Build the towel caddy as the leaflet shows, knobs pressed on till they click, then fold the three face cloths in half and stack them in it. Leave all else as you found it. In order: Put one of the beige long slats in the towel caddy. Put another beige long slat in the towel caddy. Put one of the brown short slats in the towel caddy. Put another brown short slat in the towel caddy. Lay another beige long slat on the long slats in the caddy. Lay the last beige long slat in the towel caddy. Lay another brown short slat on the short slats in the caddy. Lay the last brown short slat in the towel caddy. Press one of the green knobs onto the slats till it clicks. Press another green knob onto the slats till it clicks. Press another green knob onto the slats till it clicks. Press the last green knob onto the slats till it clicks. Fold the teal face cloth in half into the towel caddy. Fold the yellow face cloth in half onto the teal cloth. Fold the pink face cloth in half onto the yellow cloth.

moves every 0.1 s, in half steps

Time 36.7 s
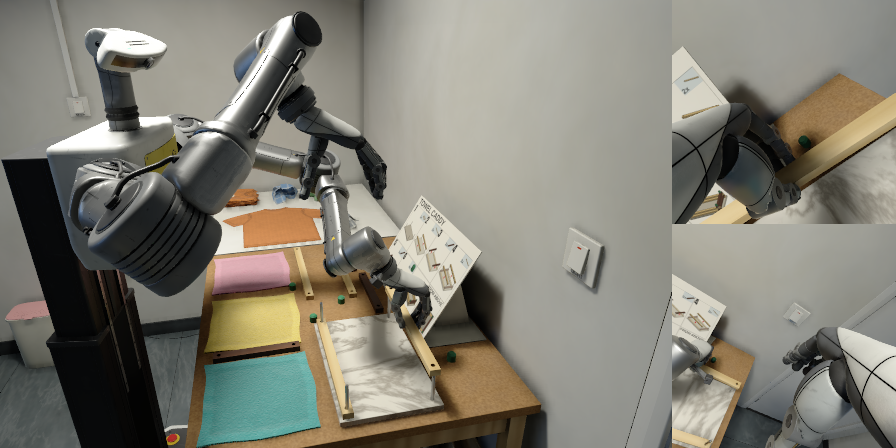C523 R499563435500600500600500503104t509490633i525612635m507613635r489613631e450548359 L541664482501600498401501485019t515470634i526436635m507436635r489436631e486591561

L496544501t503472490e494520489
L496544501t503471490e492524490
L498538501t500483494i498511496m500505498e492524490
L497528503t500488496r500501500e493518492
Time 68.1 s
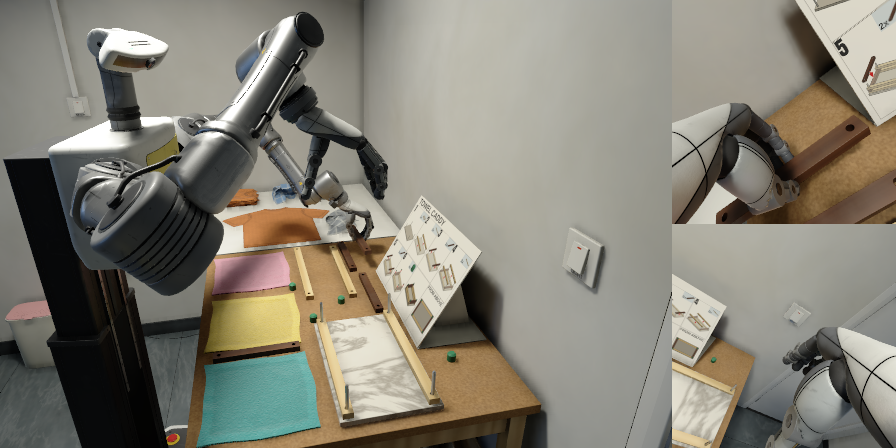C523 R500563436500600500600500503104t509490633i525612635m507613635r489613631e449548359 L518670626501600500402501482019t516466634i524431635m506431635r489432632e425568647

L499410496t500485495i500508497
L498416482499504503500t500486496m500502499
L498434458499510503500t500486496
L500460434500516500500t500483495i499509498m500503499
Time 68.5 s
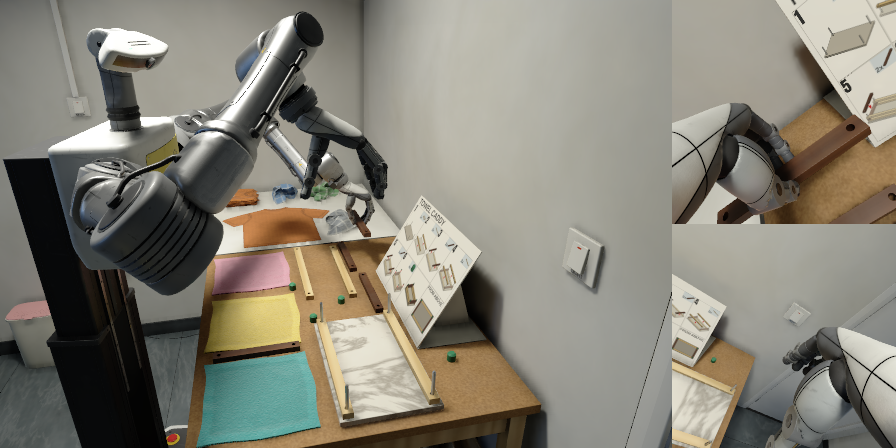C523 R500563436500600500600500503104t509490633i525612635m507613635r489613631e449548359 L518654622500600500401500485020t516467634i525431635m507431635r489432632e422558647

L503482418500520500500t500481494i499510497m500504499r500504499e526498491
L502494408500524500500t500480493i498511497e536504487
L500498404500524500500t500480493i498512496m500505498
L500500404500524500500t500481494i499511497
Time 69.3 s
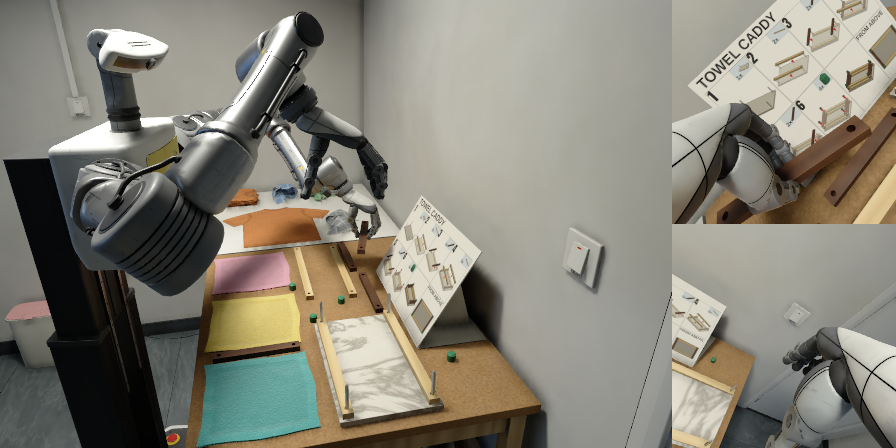C523 R500563436500600500600500503104t509490633i525612635m507613635r489613631e450548359 L519652588500600500401500516019t516467634i525431635m507431635r488432632e435561643

L501498406499524498500t500484495m500503499e552510473
L501498406499524498500t500485496i499508498r500503499
L501500406498524501500t500486496m500503499
L501498406498524501500t500486496
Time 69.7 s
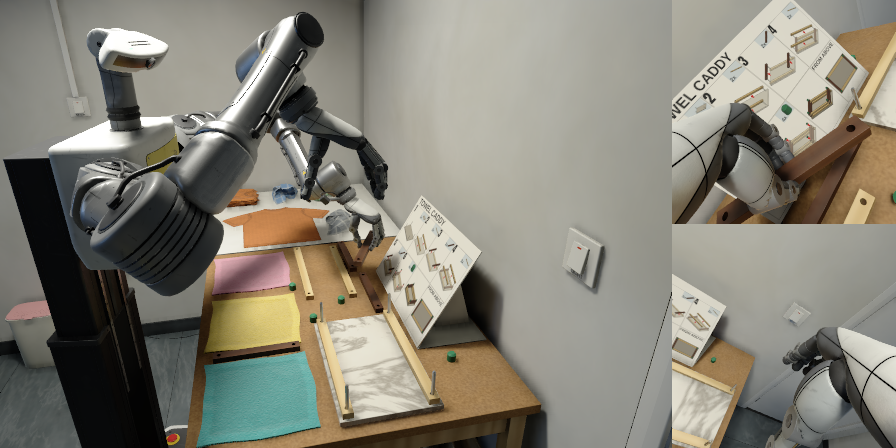C523 R500563435500600500600500503104t509490633i525612635m507613635r489613631e449548359 L519652565500600499406500534020t516467634i525431635m507431635r488432632e445563637

L501498406498522501500t500487496i499507498m500502499
L501498406499522498500t499488497
L501498406499524498500t499489497e560508453
L500498428500520500500t499489497
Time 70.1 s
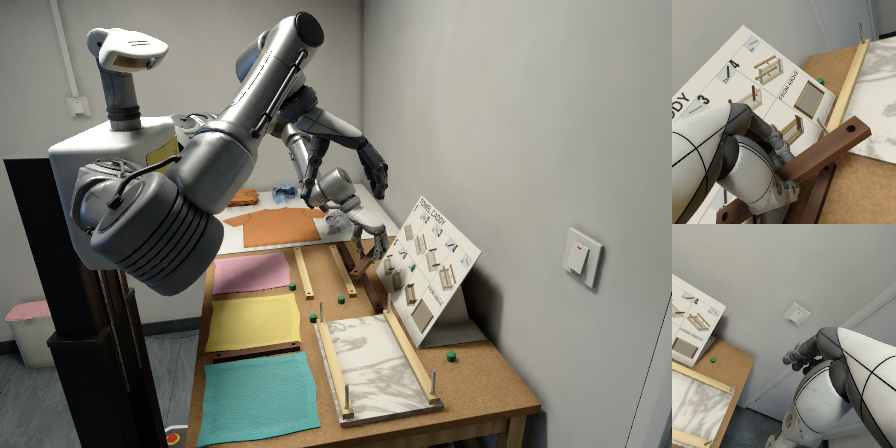C523 R500563435500600500600500503104t509490633i525612635m507613635r489613631e449548359 L520653546500600499413500550020t516467634i525431635m507431635r488432632e456566629

L499496462t499488497i499506498m500502500
Lt499488497r500502499
Lt499488496
Lt499488496
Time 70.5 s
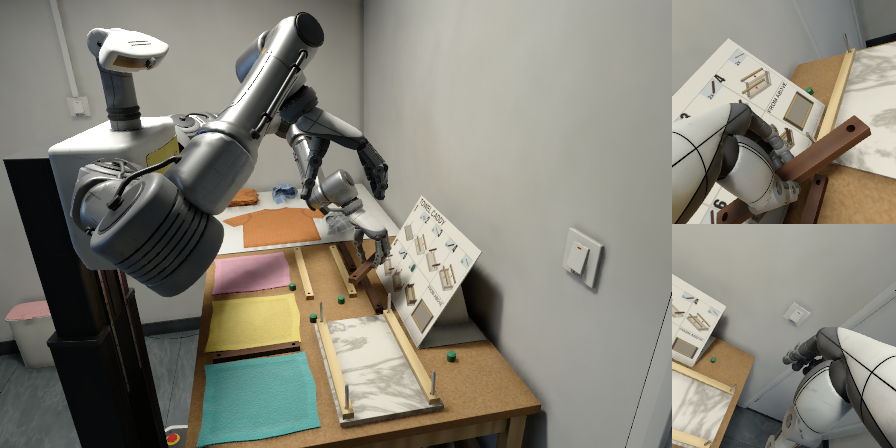C523 R500563435500600500600500503104t509490633i525612635m507613635r489613631e449548359 L520653541499600499415500553020t516467634i524431635m507431635r488432631e459566626

Lt499489497
Lt499487496i500508498m500503499
L499500503t500484495i499509497
L499500503t500484495
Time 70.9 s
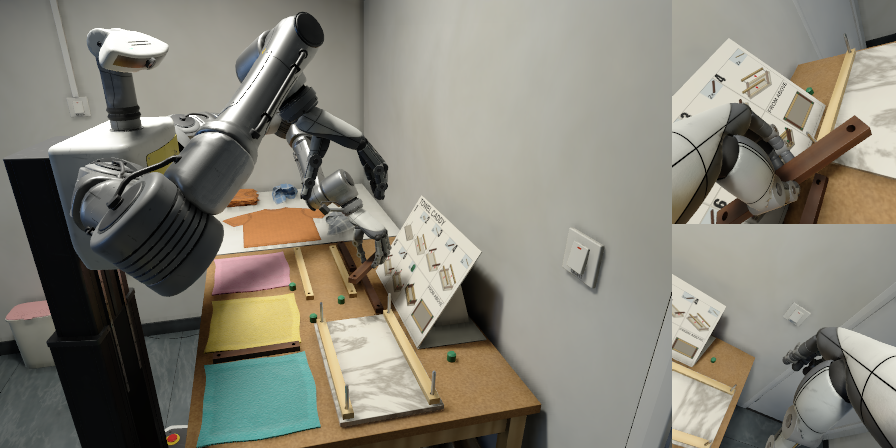C523 R500563435500600500600500503104t509490633i525612635m507613635r489613631e449548359 L520653541500600499415500553020t516467634i525431635m507431635r488432631e459566626

Lt500484495
Lt500484495m499504498
Lt500483494i499510497
Lt500482494
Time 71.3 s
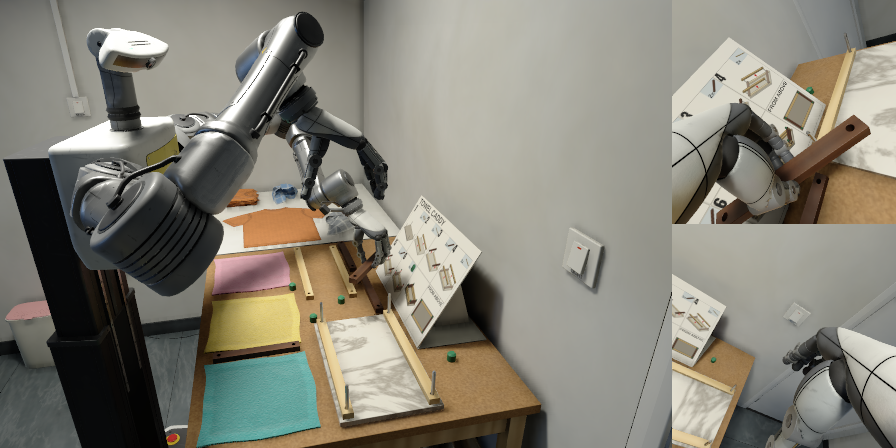C523 R500563435500600500600500503104t509490633i525612635m507613635r489613631e449548359 L520653542500600499415500553019t516467634i524431635m506431635r488432631e459566626

Lt500481494i499511497m500504499e495524504
Lt500479493i499512496m500505498r500503499e486550509
Lt500479493e481564511
Lt500479493e480562509
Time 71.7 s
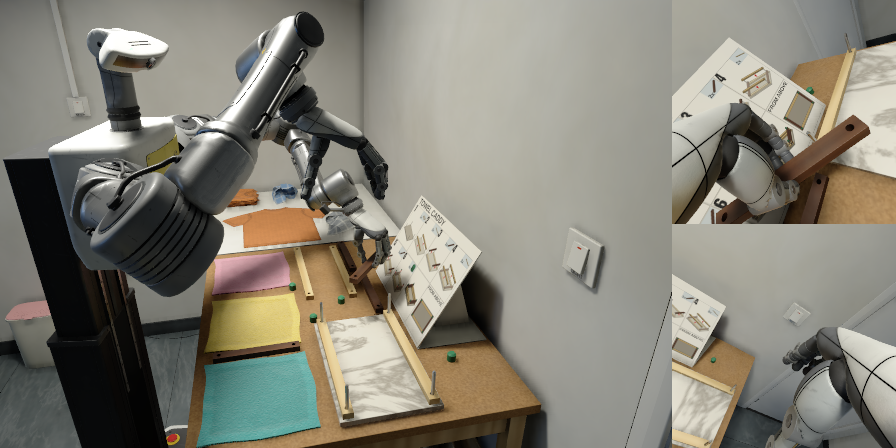C523 R500563435500600500600500503104t509490633i525612635m507613635r489613631e449547359 L520653542499600499415500553019t516466634i524431635m506431635r488432631e456574628

L496500499t500480493e479564507
Lt500480493e478570504
L499500479499506498500t500479493e494562489
L500500445499514498500t500479493
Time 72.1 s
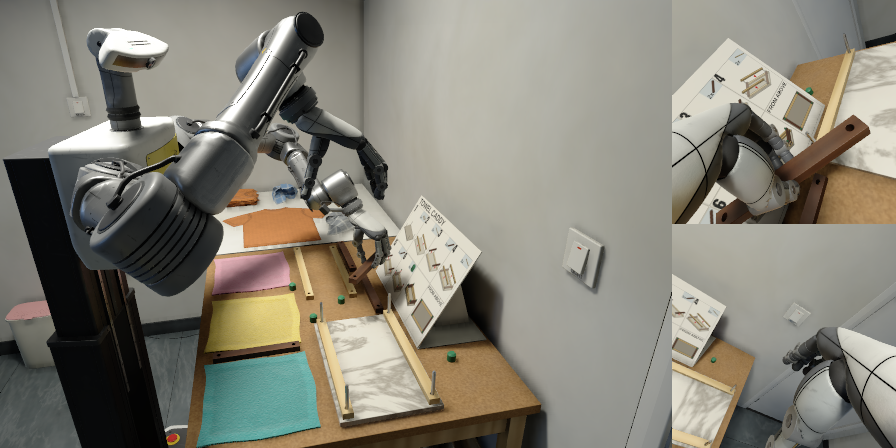C523 R500563435500600500600500503104t509490633i525612635m507613635r489613631e449548359 L520653540499600499416500554019t516466634i524431635m506431635r488432631e452587629

L502498416500520500500t500479493
L502498404500522500500t500479493
L502498404500524500500t499479493
L501498406499524498500t499480493
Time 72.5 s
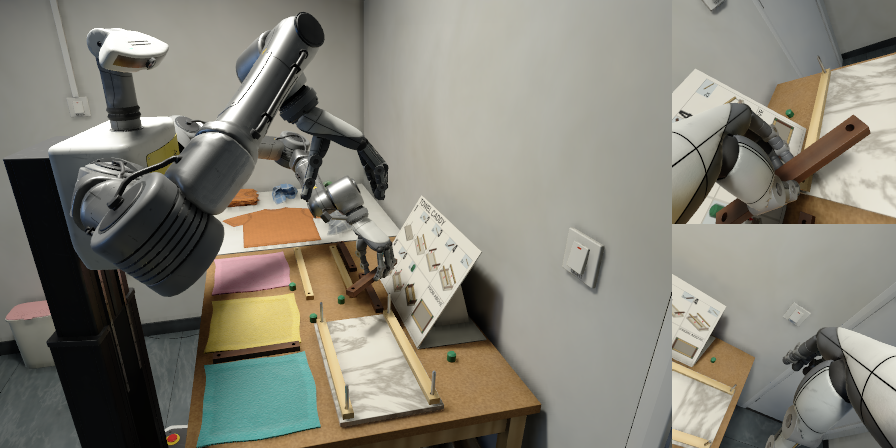C523 R500563435500600500600500503104t509490633i525612635m507613635r489613631e449548359 L521653522499600499425500567019t516466634i524431635m506431635r488432631e462590618

L500498409499524498500t499480493
L500498409499524498500t499480494
L502496408500524500500t499479493e549494430
L499498407498522501500t499479493e548490426
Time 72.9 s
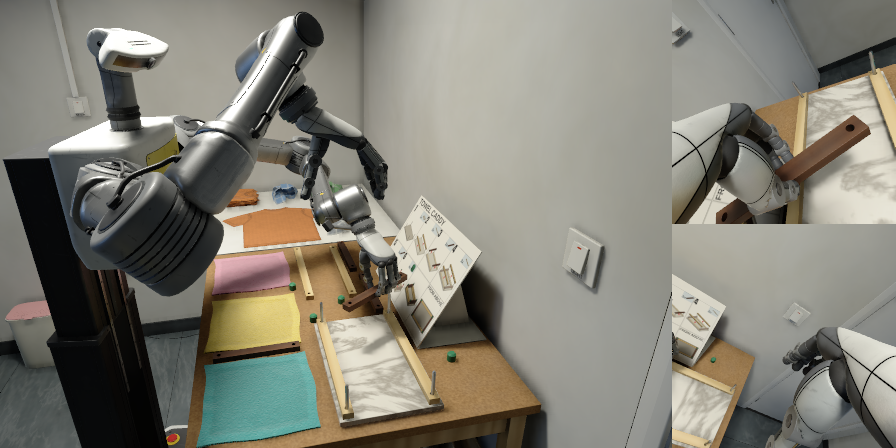C523 R500563435500600500600500503104t509490633i525612635m507613635r489613631e449547359 L522653503499600499438500579019t516466634i524431635m506431635r488432631e473591604

L499498407497522499500t499480494e544490425
L500498409499524498500t499480494i499511497e539496423
L502496408499524498500t499480494m500504499e537494417
L502496408498524501500t499481494
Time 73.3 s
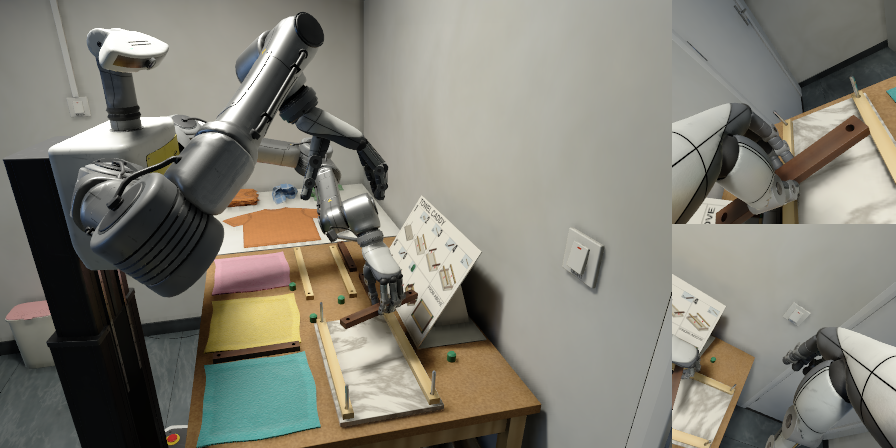C523 R500563435500600500600500503104t509490633i525612635m507613635r489613631e449547359 L522653485499600499450500587019t516466634i524431635m506431635r488432631e481589588

L500498411498524501500t498483494i500511497r501502500
L500498411499522498500t498485495i500510497m500504499
L500496411499522498500t498486496i499509498m500503499
L500496411497522499500t498487496i499508498r500503499
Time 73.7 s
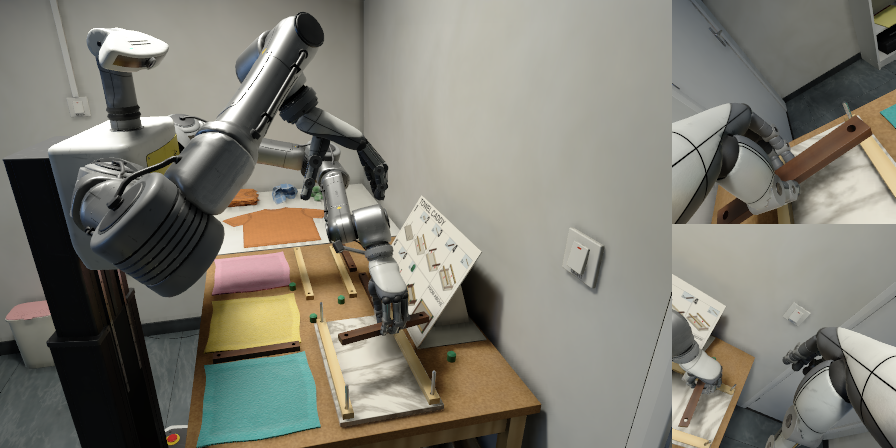C523 R500563435500600500600500503104t509490633i525612635m507613635r489613631e449547359 L523654466499600499466500594020t516466634i525431635m507431635r489431632e486586570

L501496417497522499500t497488496i499507498
L499496424499520498500t497489497
L500498441499518498500t497489497i499506498m500502499
L499498460499516498500t498488496i499506498
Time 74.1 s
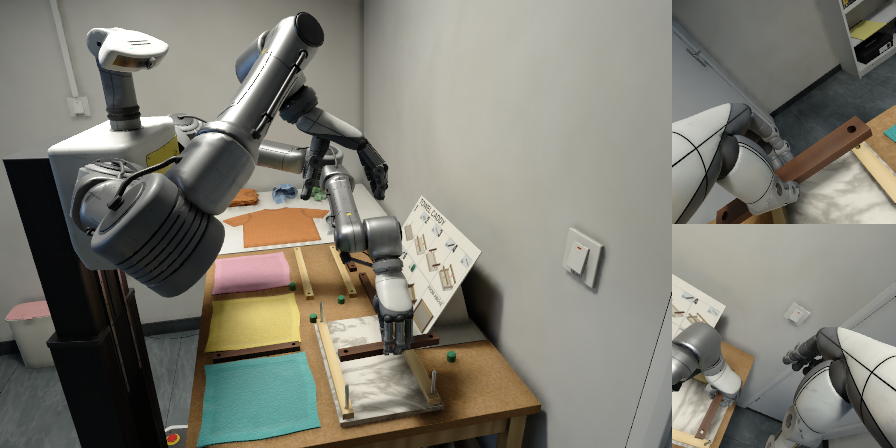C523 R500563435500600500600500503104t509490633i525612635m507613635r489613631e450547359 L523654448499600499482501598020t516467634i525431635m507431635r489432632e488585553

L499500473498514501500t498487496i499507498e498498458
L498504475t498486496m500503499e497500461
L498510475499504498500t498483495i499510497m500504499
L496518478t498481494
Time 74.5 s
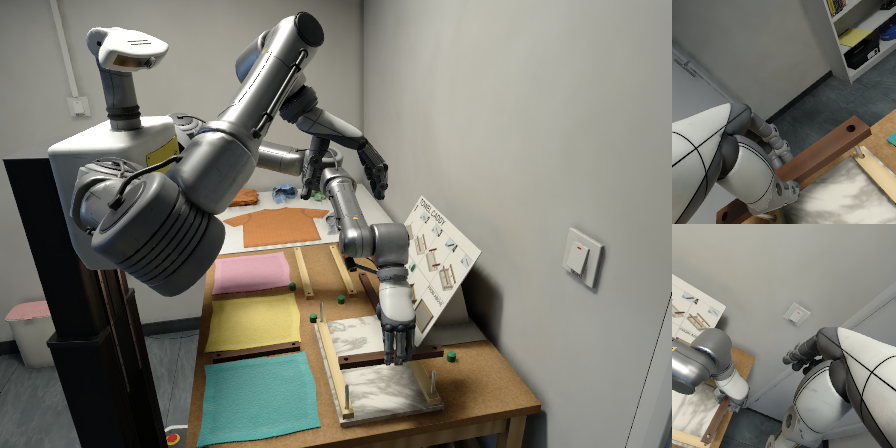C523 R500563435500600500600500503104t509490633i525612635m507613635r489613631e450547359 L523655442499600499489501599020t516467634i524431635m507431635r489432632e487585546

L498524482t498482494
L499526490t498483495
L498524494t498483495
L498518501t498484495
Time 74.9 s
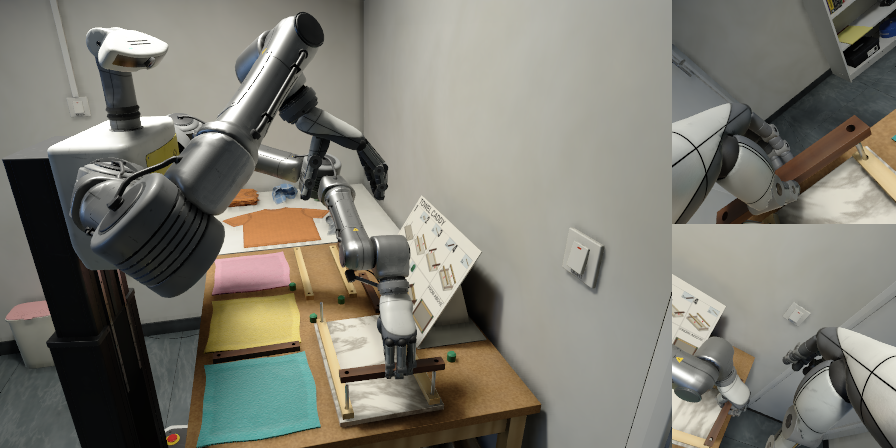C523 R500563435500600500600500503104t509490633i525612635m507613635r489613631e450547359 L523661439499600499489501599019t516467634i524431635m507431635r489432632e486588541

L497510503t498484495i499509497
Lt498485496
L496498501t498485496
Lt498485496m500503499
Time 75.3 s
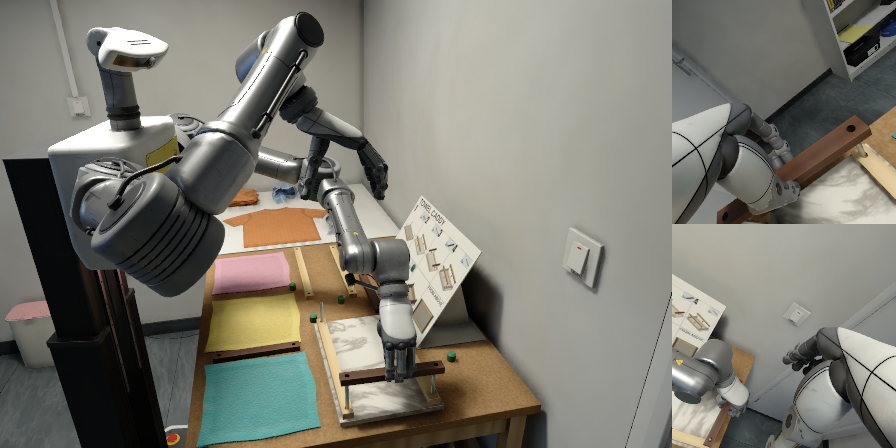C523 R500563435500600500600500503104t509490633i525612635m507613635r489613631e450547359 L524662439499600499489501599020t516467634i524431635m507431635r489432632e486590541

Lt498485496i500508498
Lt498486496i500507498
Lt498487496
L495496504t498488496i499506498m500502499r500502500
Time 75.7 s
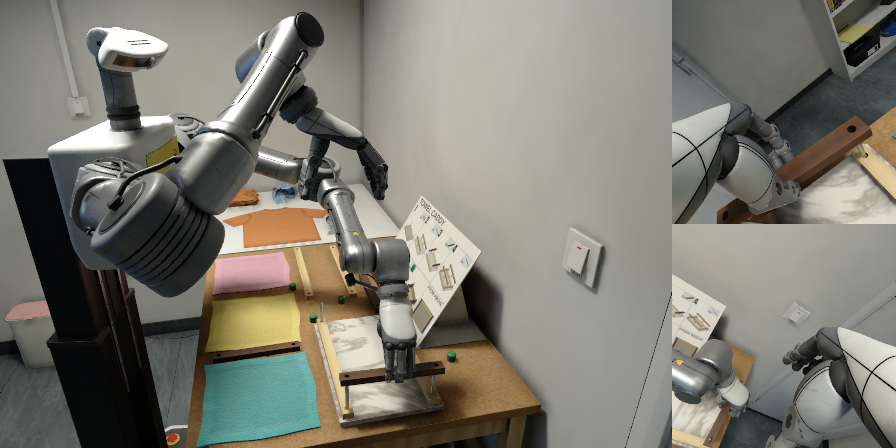C523 R500563435500600500600500503104t509490633i525612635m507613635r489613631e450547359 L523662439499600499489501599020t516467634i525431635m507431635r489432632e486590541

Lt498489496
Lt498489497
Lt498486496i499508498m499503499r500503499
Lt499480494i499511497m499505499r500504499
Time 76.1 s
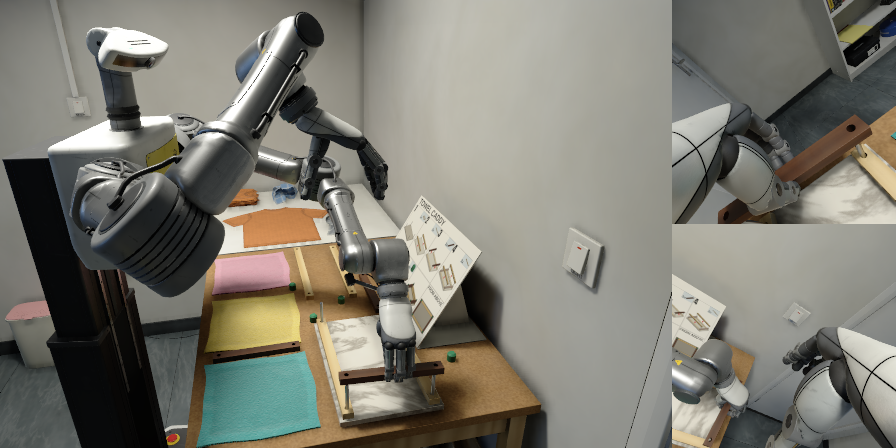C523 R500563435500600500600500503104t509490633i525612635m507613635r489613631e450547359 L523662439499600499489501599020t516467634i525431635m507431635r489432632e486590541

Lt499479493m500505498
L496498501500498500500t499480493m500505498
Lt499482494i499510497m500504498
L496498501500498500500t498483495i499509497
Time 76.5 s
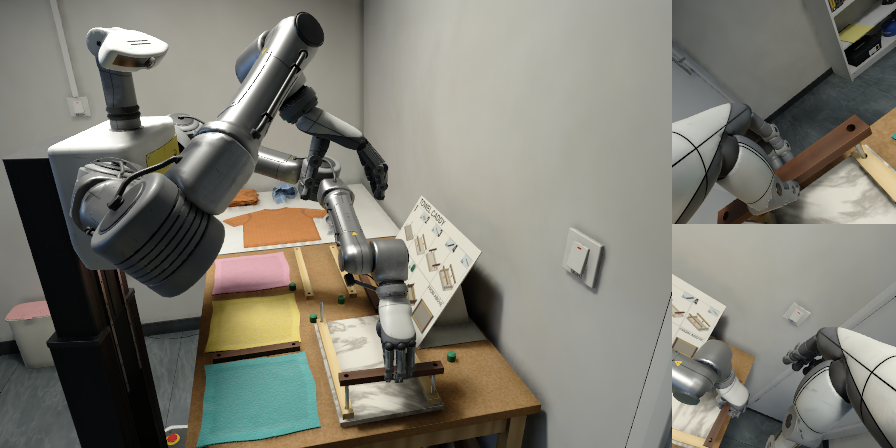C523 R500563435500600500600500503104t509490633i525612635m507613635r489613631e450547359 L523662439499600499488501599019t516467634i525431635m507431635r489432632e486590541

L497498503500496500500t498484495
L497498503499496498500t498484495
L497500503499496498500t498485496i499508498m500503499
Lt498485496
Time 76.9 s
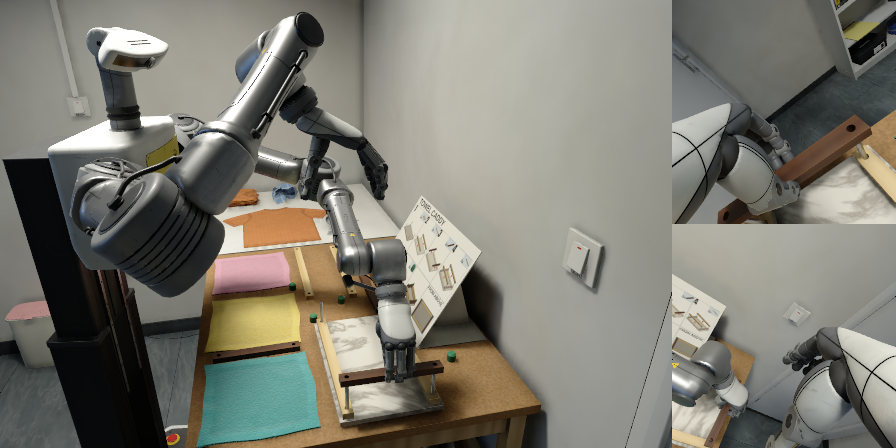C523 R500563435500600500600500503104t509490633i525612635m507613635r489613631e450547359 L523663439500600499485501599020t516467634i525431635m507431635r489432632e486590542

L496498501502498499500t498484495
Lt498485495
Lt498486496
Lt498487496i499507498
Lt498487496m500502499
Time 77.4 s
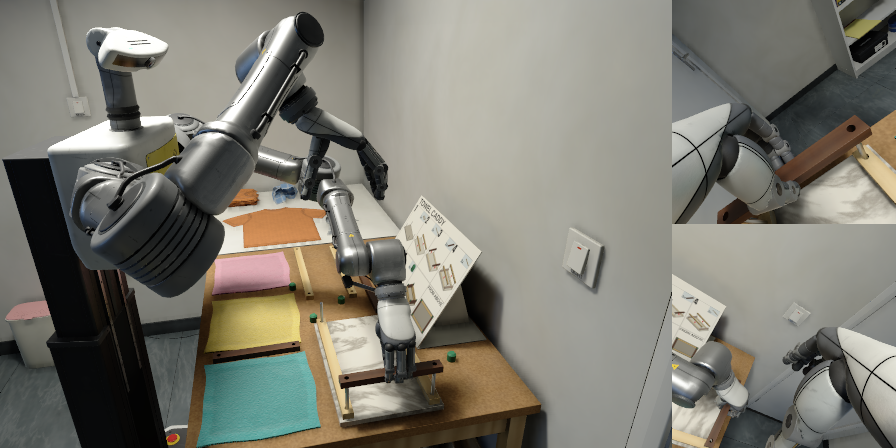C523 R500563435500600500600500503104t509490633i525612635m507613635r489613631e450547359 L523663439500600500485500599020t516467634i525431635m507431635r489432632e486590542

Lt498488496
L497498503t498487496
L497500503498500501500t498486496
Lt499483495i499509497m500503499
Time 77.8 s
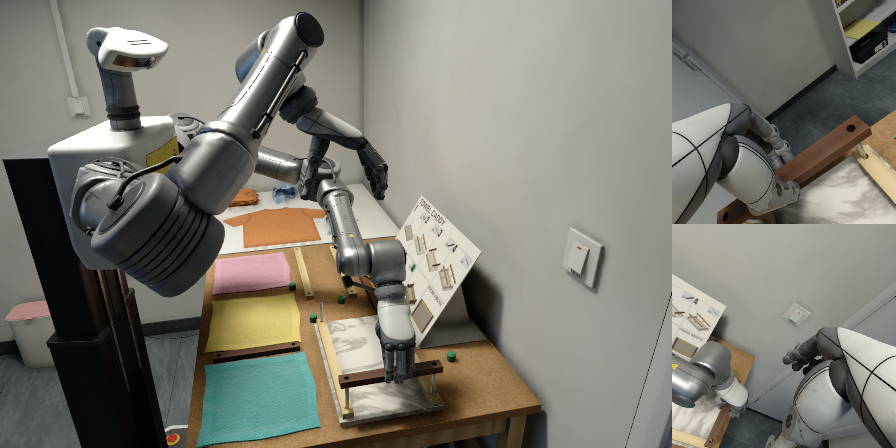C523 R500563435500600500600500503104t509490633i525612635m507613635r489613631e450547359 L523663439500600499485501599020t516467634i525431635m507431635r489432632e486590542

L499500503t499482495m500504499
L498502501t499483495
L496502501t499483495
L496502501t499484495
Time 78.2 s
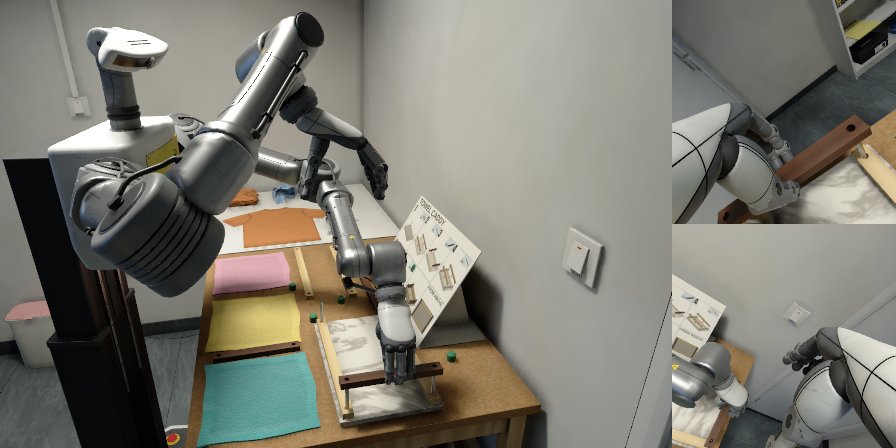C523 R500563435500600500600500503104t509490633i525612635m507613635r489613631e450547359 L523664439500600499485501599020t516467634i525432635m507431635r489432632e485591542

L497502503t499485496m499503499
L497502503t499486496i499508498
L499502503t499486496
Lt499486496i499507498
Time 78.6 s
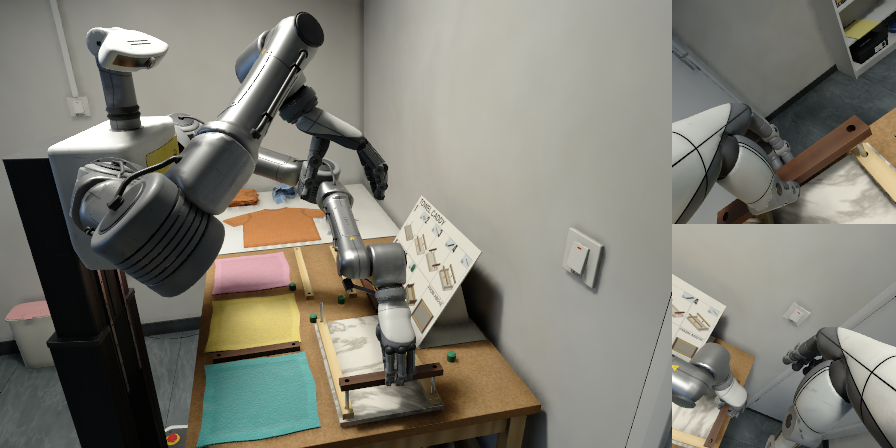C523 R500563435500600500600500503104t509490633i525612635m507613635r489613631e450547359 L523665439500600499485501599020t516467634i525431635m506431635r489432632e485591542

Lt499487496
Lt498487496m500502499
Lt498488497
L497498503t498487496
L496502501t499487496
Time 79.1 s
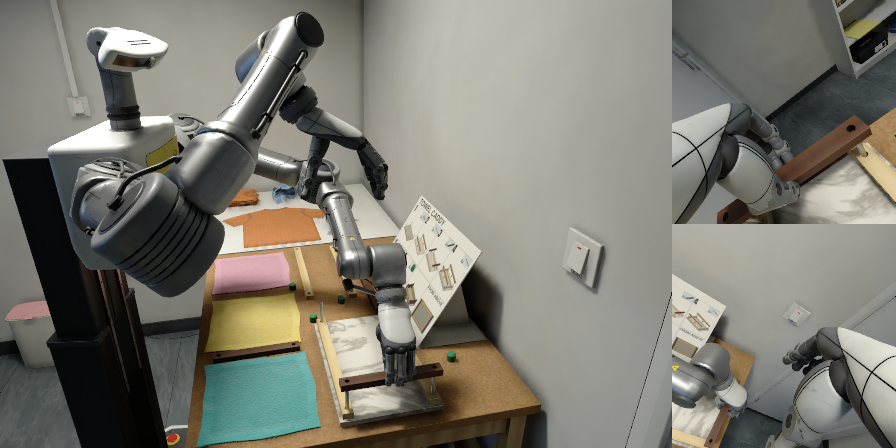C523 R500563435500600500600500503104t509490633i525612635m507613635r489613631e450547359 L523665439500600499485501599020t516467634i524432635m507431635r489432632e485591541

L496506501t499486496
L496510501t499486496
L497514503t499485496i499508498m500503499
L497516503t499485496
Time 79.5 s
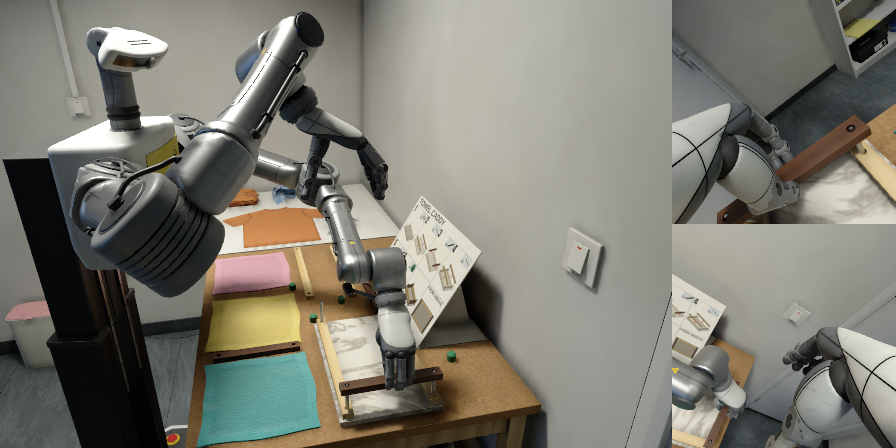C523 R500563435500600500600500503104t509490633i525612635m507613635r489613631e450547359 L523668439500600499485501599020t516467634i524431635m507431635r489432632e485593541

L497518503t499485496
L497518503t499486496
L496518501t498487496i500507497m500502499e495508487
L496518501t498488497i500506498
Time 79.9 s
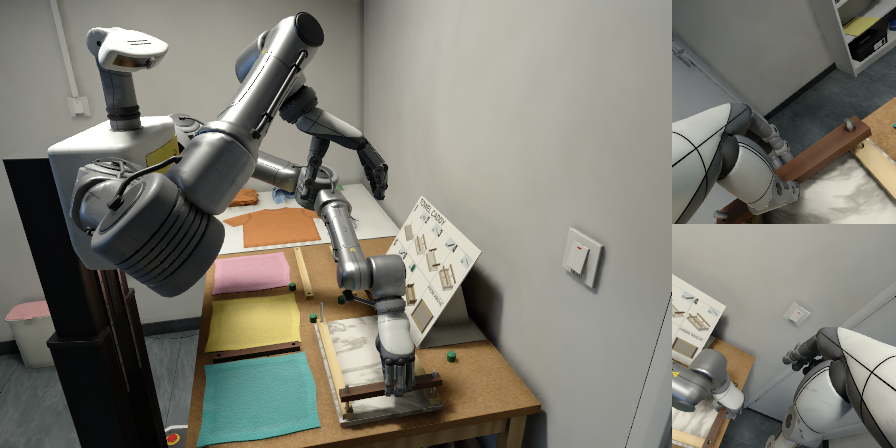C523 R500563435500600500600500503104t509490633i525612635m507613635r489613631e450547359 L523672439500600499485501599020t516467634i525431635m507431635r489432632e484595540

L496518501t498489497
L497518503t499486496i499507498
L497518503t499485495i499508498m500503499
L497516503t499485495
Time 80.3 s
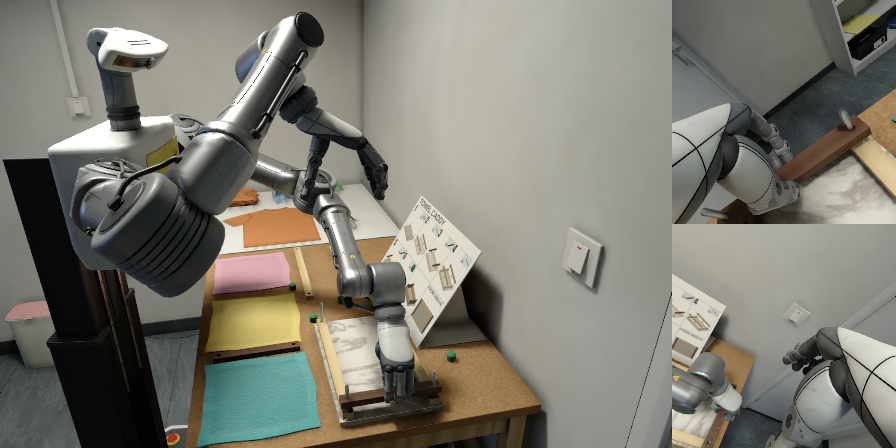C523 R500563435500600500600500503104t509490633i525612635m507613635r489613631e450547359 L523676439500600499485501599020t516467634i525431635m507431635r489432632e483598538

L496512501t499485495
L496508501t499484495i499509497
L496506501t499484495r500504499
Lt499483495
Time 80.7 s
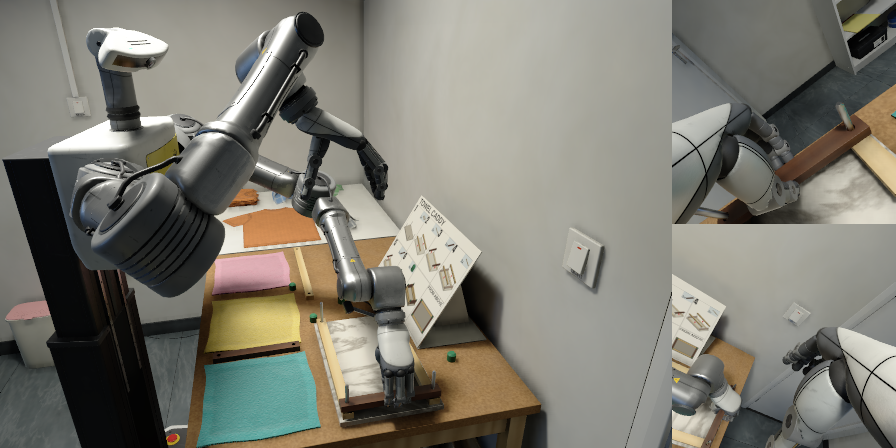C523 R500563435500600500600500503104t509490633i525612635m507613635r489613631e450547359 L523679439500600499485501599020t516467634i525431635m507431635r489432632e482599538

Lt499483495i499510497m500504499
L497498503t499482494
Lt499482494
Lt499483495m500503499
Lt499483495i499509497
Lt499491498i499505499m500502500r500502499
Lt500500499i500501500m500501500r500501500
Lt500501500i500499500m500499500r500499500
Lr500499500
Lt500500499i500499500m500498500r500498500
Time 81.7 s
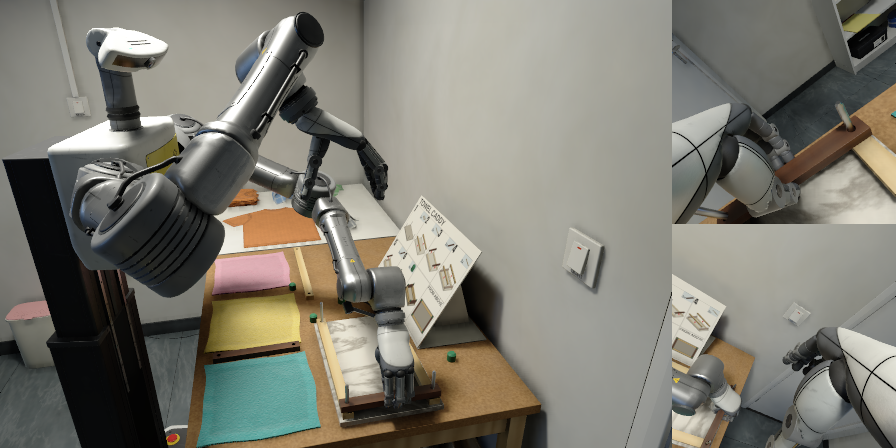C523 R500563435500600500600500503104t509490633i525612635m507613635r489613631e450547359 L523679439500600499485501599024t515469634i525430635m507430635r489430632e482599538

Lt500501500i500498500
Lt500503500i500496500m500496500r500497500
Lr500497500
Li500498500r500496499
Lt500501500r500496499
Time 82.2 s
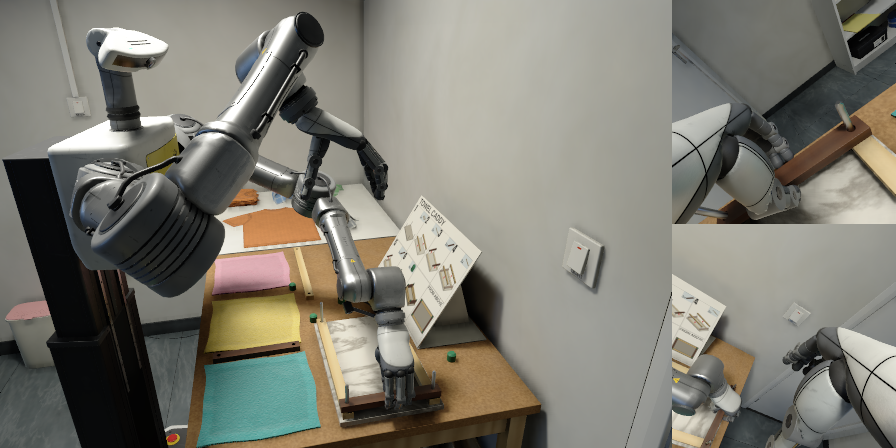C523 R500563435500600500600500503104t509490633i525612635m507613635r489613631e450547359 L523679439500600499485501599029t515472634i525426635m507426635r489427632e482599538

Lt500501500r500498499
Lm499500500r500499500
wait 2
L496484501
L496468501
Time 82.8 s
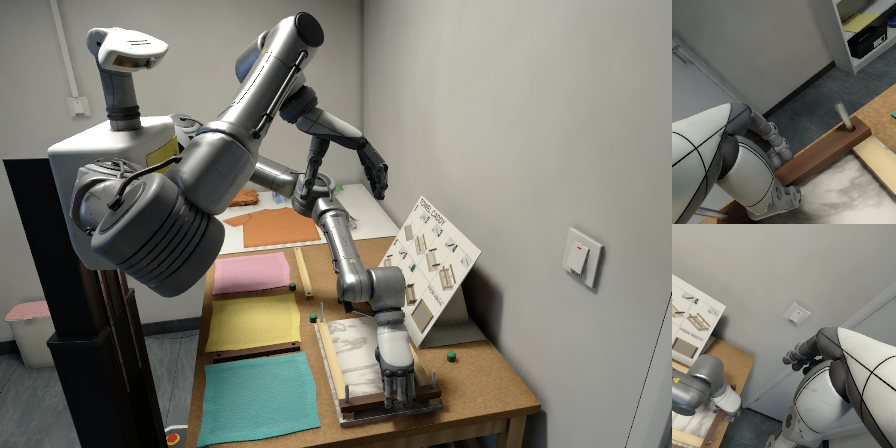C523 R500563435500600500600500503104t509490633i525612635m507613635r489613631e450547359 L523678439500600499485501599030t515472634i525426635m506426635r489425631e482599538

L499452503
L499442504
L498426505e518452515
L495418510
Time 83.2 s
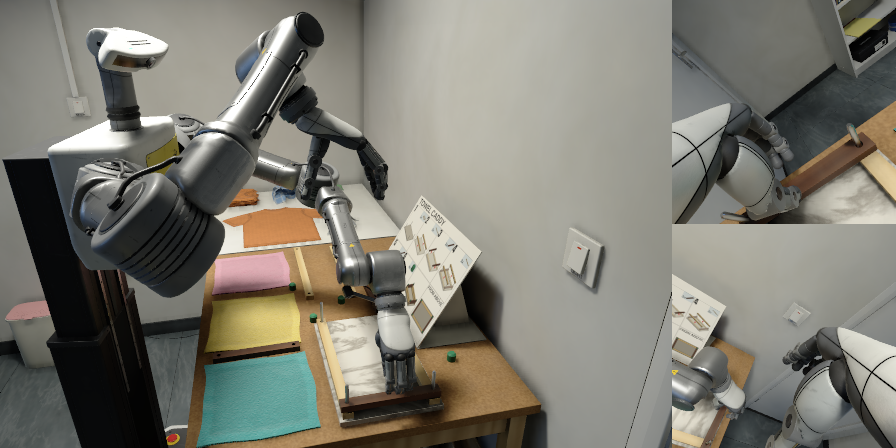C523 R500563435500600500600500503104t509490633i525612635m507613635r489613631e450547359 L523667439500600499485501599030t515472634i525426635m506426635r489425631e485592541

L494420532501498502500
L492432556501494502500
L491456577500482500500
L491480588500474500500
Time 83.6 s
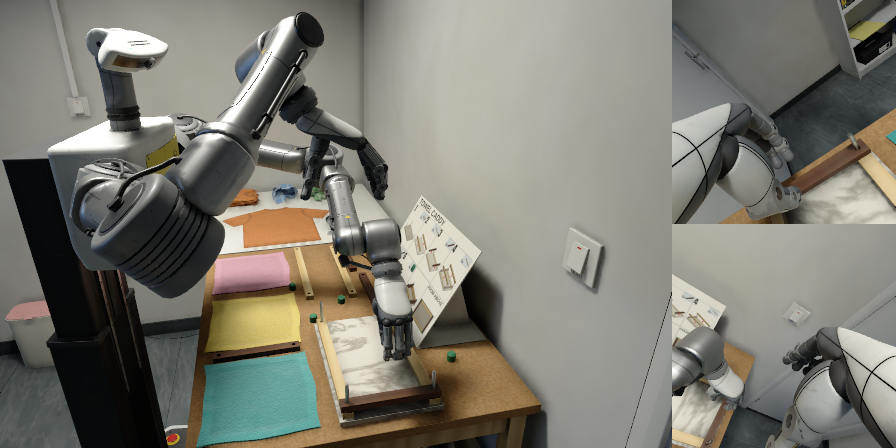C523 R500563435500600500600500503104t509490633i525612635m507613635r489613631e450547359 L522653448500600499479501598030t515472634i525426635m506426635r489425631e488584555

L488498598501470502500
L488502604501472502500
L488502606501474502500
L487504608501474502500
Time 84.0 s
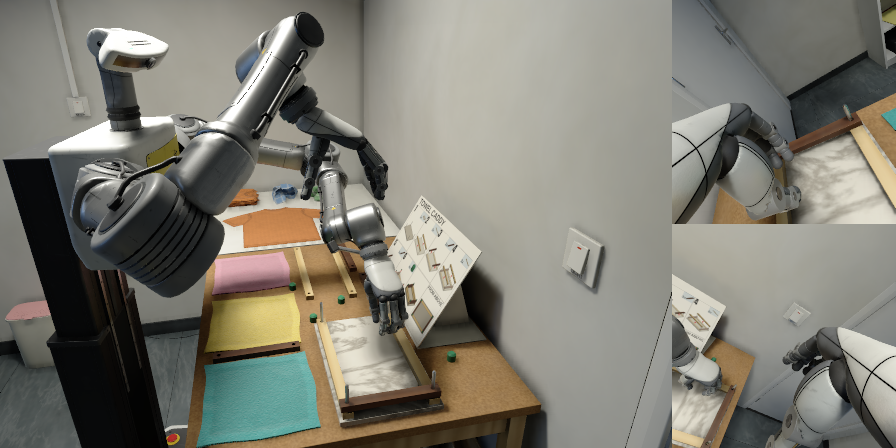C523 R500563435500600500600500503104t509490633i525612635m507613635r489613631e449547359 L521653466500600499462501592030t515472634i525426635m506426635r489425631e485588576

L487504608501474502500e469514592
L487502608500474500500e464508591
L489502608500474500500
L489504608501474502500
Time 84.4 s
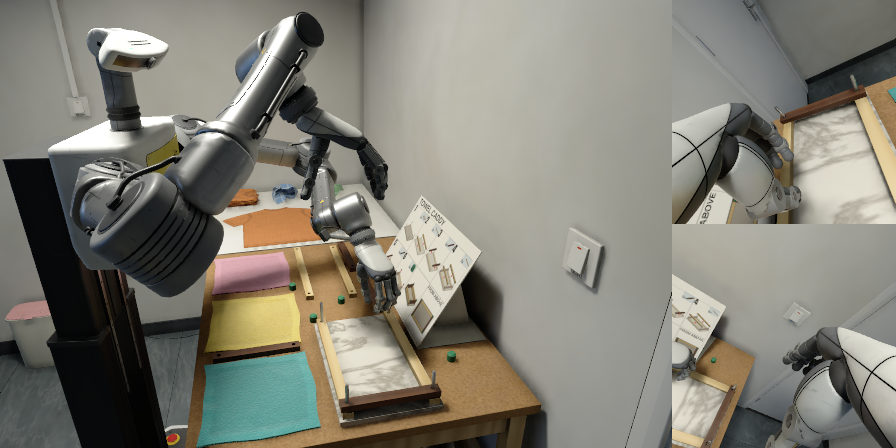C523 R500563435500600500600500503104t509490633i525612635m507613635r489613631e449547359 L518654491500600498443502582030t515472634i525426635m506426635r489425631e477591596

L489504608503474501500
L488502606503474501500
L487502606501474502500
L487502608500474500500e444494570
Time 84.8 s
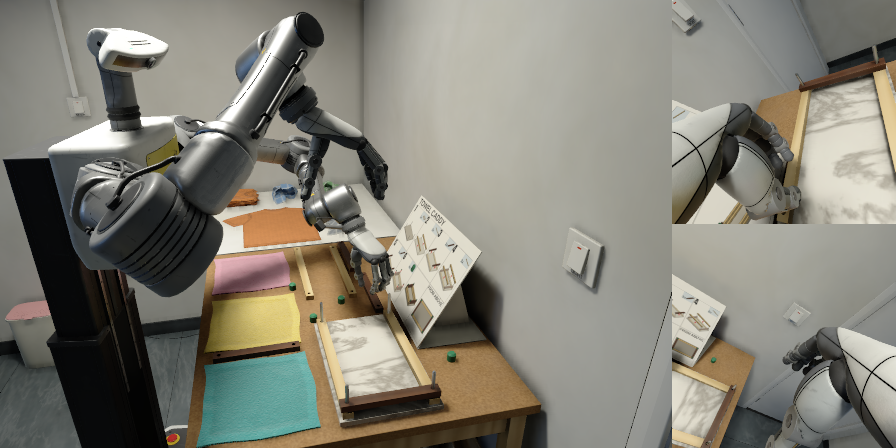C523 R500563435500600500600500503104t509490633i525612635m507613635r489613631e449548359 L517654513500600499428501570030t515472634i525426635m506426635r489425631e466592613

L489502608502474499500e444486569
L488502606502472499500
L488502606501472502500
L488502606501474502500
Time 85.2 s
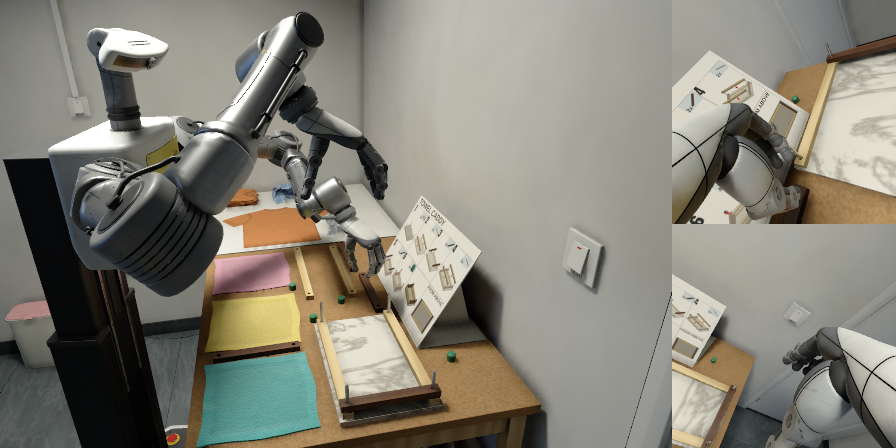C523 R500563435500600500600500503104t509490633i525612635m507613635r489613631e449548359 L515655535500600499416501554030t515472634i525426635m506426635r489425631e453590628

L488500606500474500500
L488502606502474499500
L489502608502474499500
L490502605500474500500e442466540
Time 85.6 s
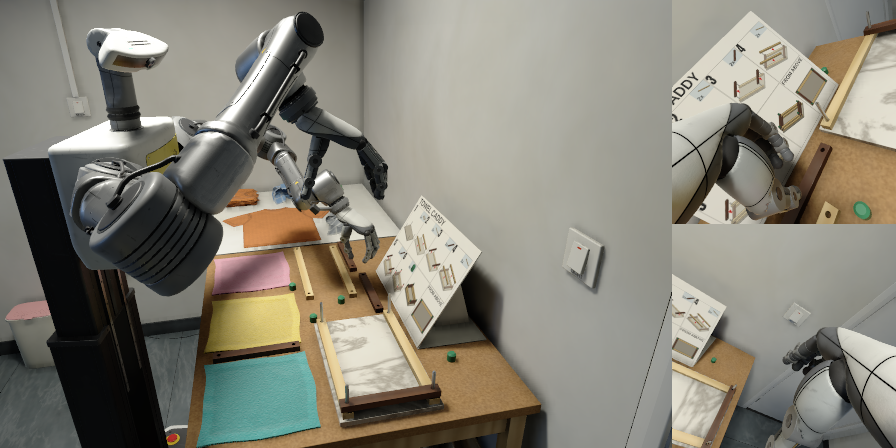C523 R500563435500600500600500503104t509490633i525612635m507613635r489613631e449548359 L513655557500600499408501538030t515472634i525426635m506426635r489425631e439586638

L488502606501474502500e444466534
L488502606501472502500e447468529
L488502606500472500500
L488500606502474499500
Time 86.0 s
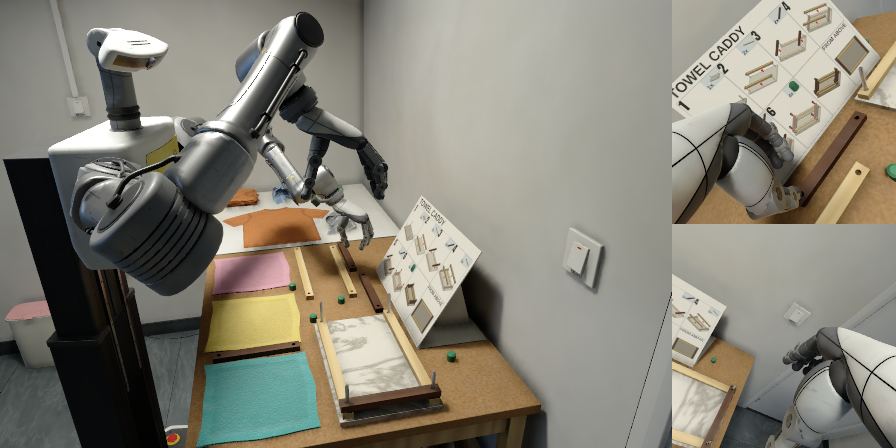C523 R500563435500600500600500503104t509490633i525612635m507613635r489613631e449548359 L511656579500600499402500519030t515472634i525426635m506426635r489425631e426579645

L488502606502474499500
L488502606502474499500
L488502606502474499500
L489500601500472500500
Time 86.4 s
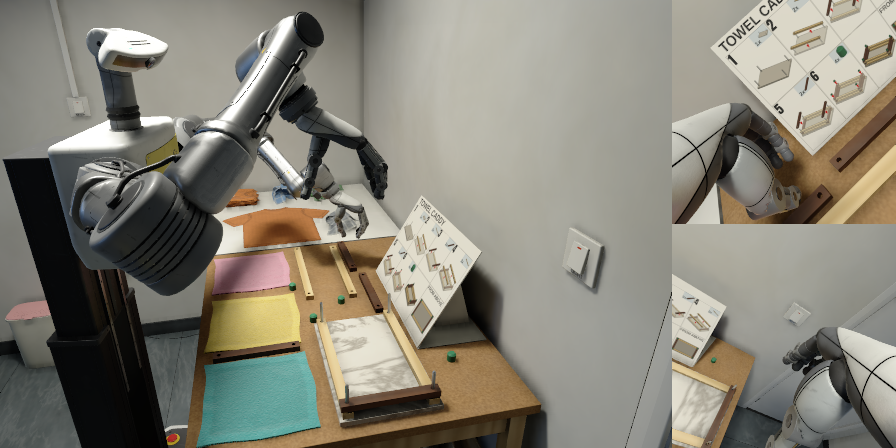C523 R500563436500600500600500503104t509490633i525612635m507613635r489613631e449548359 L509657601500600499400500501030t515472634i525426635m506426635r489425631e416573649

L490506593500470500500
L492516579502472499500e484494503
L492540567503482501500
L493564551
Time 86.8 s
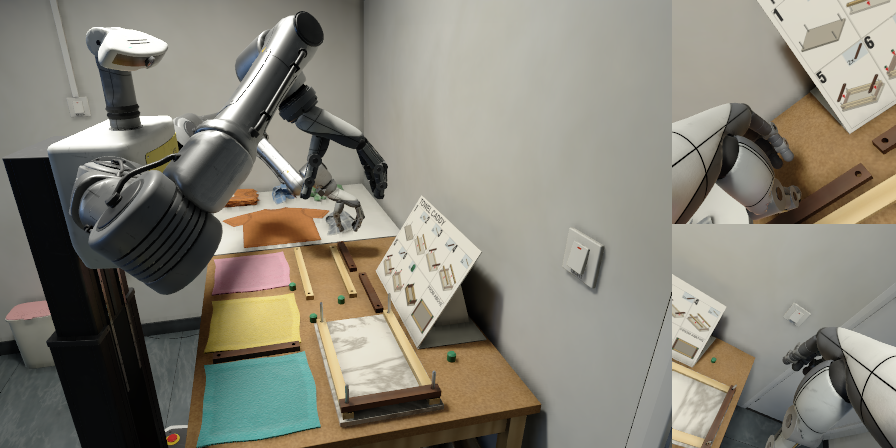C523 R500563436500600500600500503104t509490633i525612635m507613635r489613631e449547359 L508661619500600500402500483030t515472634i525426635m506426635r489425631e411571650

L495578529500498500500
L498576511
L498564501
L497550497
